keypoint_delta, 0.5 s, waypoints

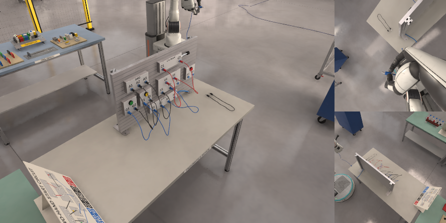R 244 516 1881, 61 49 63, -15 85 -51, 0, tips 24 51 155, 26 78 157, 9 64 89, -15 61 80, -31 59 72. Base. Camera 1093, 0 63 78, 100 -1 0

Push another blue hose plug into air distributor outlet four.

R500500500t501506497i501494498m500500500r500500500l501500500 B500500500
